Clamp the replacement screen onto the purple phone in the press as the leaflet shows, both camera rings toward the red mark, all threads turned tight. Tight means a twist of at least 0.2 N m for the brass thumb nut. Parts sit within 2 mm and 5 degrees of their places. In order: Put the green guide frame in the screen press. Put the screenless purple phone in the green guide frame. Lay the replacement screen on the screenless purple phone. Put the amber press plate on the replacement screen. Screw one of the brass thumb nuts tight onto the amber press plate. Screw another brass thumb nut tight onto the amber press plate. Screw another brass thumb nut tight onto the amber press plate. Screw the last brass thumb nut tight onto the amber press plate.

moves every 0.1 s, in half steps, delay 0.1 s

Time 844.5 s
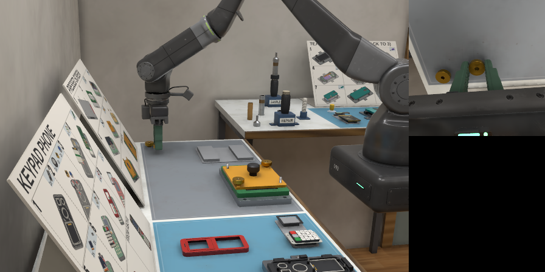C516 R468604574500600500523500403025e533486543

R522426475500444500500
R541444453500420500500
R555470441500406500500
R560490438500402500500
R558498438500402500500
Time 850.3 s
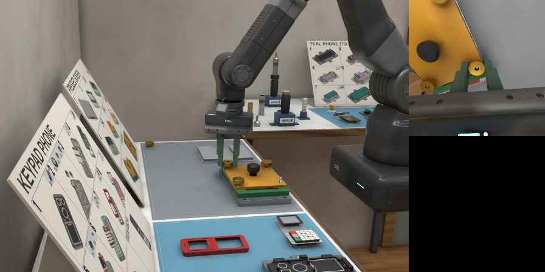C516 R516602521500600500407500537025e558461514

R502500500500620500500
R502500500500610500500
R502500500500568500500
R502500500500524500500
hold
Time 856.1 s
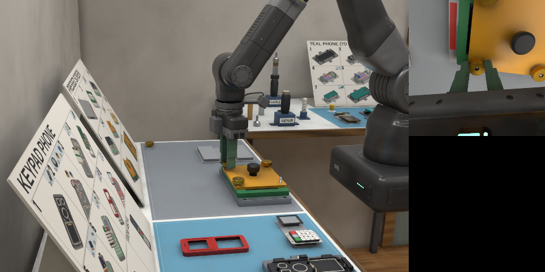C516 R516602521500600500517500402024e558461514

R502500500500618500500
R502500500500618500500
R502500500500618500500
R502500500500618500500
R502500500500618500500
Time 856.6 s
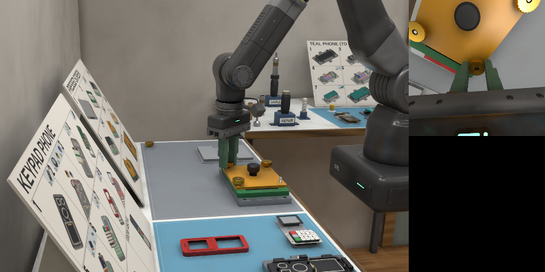C516 R516602522500600500419500441024e558461513

R502500500500618500500
R502500500500620500500
R502500500500620500500
R502500500500618500500
R502500500500618500500
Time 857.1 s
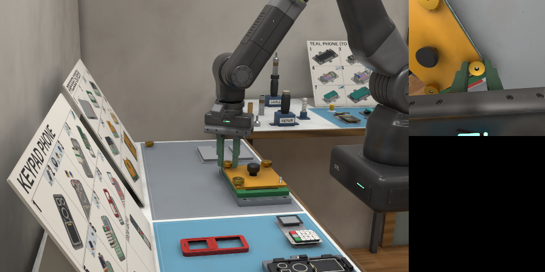C516 R516602522500600500412500548024e558461514

R502500500500610500500
R502500500500568500500
hold
R502500500500504500500
hold
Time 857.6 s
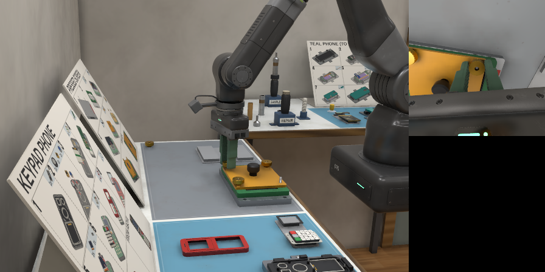C516 R516602521500600500458500591024e558461514

hold
R502500500500500500510
R502500500500500500508
hold
hold
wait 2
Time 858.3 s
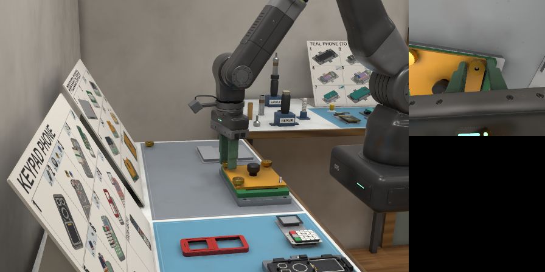C516 R516602522501600500459500591032e558461514

R500498500500490502500
R500498500500450502500
R502498500500406500500
R502500500500386500500
R502500500500382500500
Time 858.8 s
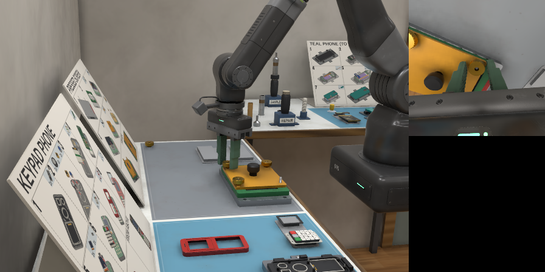C516 R516602521500600500421500561032e558461514

R502498500500382500500
R502498500500382500500
R502498500500382500500
R502500500500382500500
R502500500500382500500
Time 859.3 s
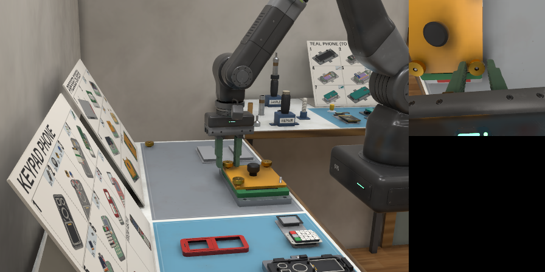C516 R516602522500600500410500456032e558461514

R502498500500382500500
R502498500500382500500
R502498500500382500500
R502500500500382500500
R502500500500382500500
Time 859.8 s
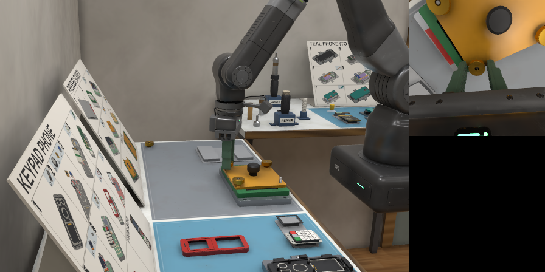C516 R516602522500600500501500400032e558461514

R502498500500382500500
R502498500500382500500
R502498500500382502500
R502500500500382502500
R502498500500382500500
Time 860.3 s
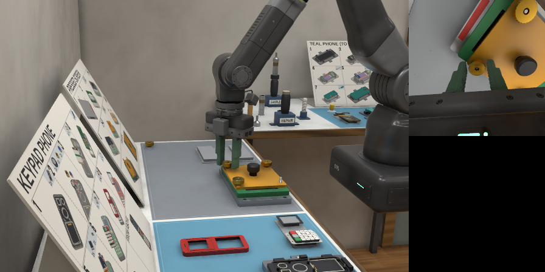C516 R516602521500600500591500458032e558461514

R500498500502382500500
R500498500502382500500
R502500500500382500500
R502500500500382500500
R502498500500384500500
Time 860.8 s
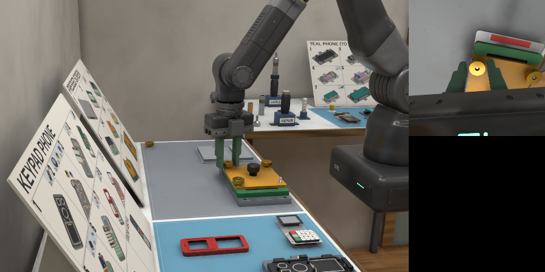C516 R515602521500600500578500563032e558462513

R502498500500382500500
R502498500500390500484
R502500500500432500500
R502500500500476500500
hold
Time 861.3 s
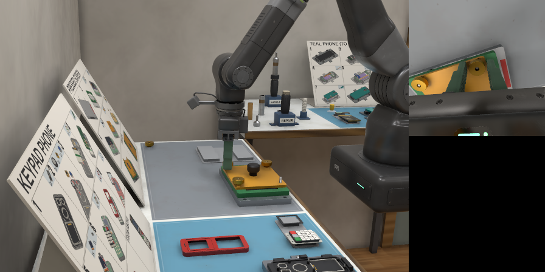C516 R516602521500600501502499600025e558462513

hold
hold
R502498500500508500490
R502498500500550500500
R502498500500596500500
R502498500500614502500
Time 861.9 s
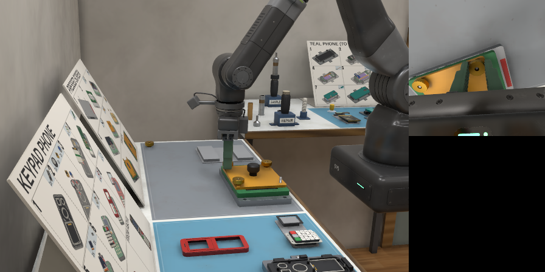C516 R516602522500600500528499596025e558462513

R502498500500616502500
R502498500500618500500
R502498500500620500500
R502498500500618500500
R502498500500618500500
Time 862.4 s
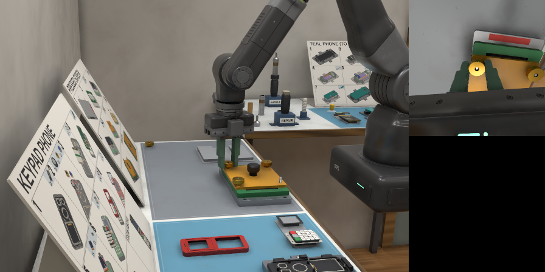C516 R516602522500600501599500517025e558462513

R502498500500618502500
R502498500500618502500
R502498500500618500500
R502498500500618500500
R502498500500618500500
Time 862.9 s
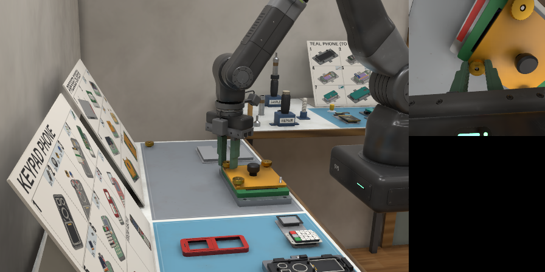C516 R516602522500600500558500419025e558462513

R502498500500618500500
R502500500500618502500
R502500500500618500500
R502500500500618500500
R502500500500618500500
